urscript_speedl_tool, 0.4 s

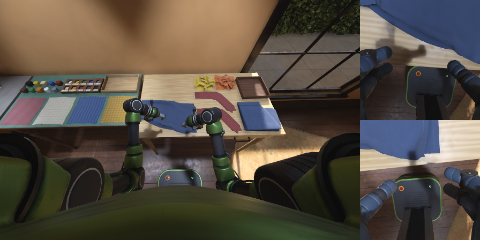R 76 702 325, 0 98 21, 100 0 1, 60, tips 0 -39 146, 12 38 146, -12 37 147. L -163 711 386, -1 98 21, 100 1 1, 69, tips 0 44 145, 12 -42 147, -12 -42 147. Base. Head 0 62. Camera 1694, 0 88 47, 100 0 0

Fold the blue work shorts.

speedl(in_tool([-0.005, 0.003, -0.003, 0.01, 0.00, 0.00]), a=5) # right
rq_move(133) # right
set_thumb([0.000, 0.000, 0.000]) # right
set_index([0.000, 0.000, 0.000]) # right
set_middle([0.000, 0.000, 0.000]) # right
speedl(in_tool([-0.005, 0.005, -0.004, 0.01, 0.00, 0.00]), a=5) # left
rq_move(114) # left
set_thumb([0.000, 0.000, 0.000]) # left
set_index([0.000, 0.000, 0.000]) # left
set_middle([0.000, 0.000, 0.000]) # left
set_base([0.102, 0.081, 0.000])
set_head([0.00, 0.00])
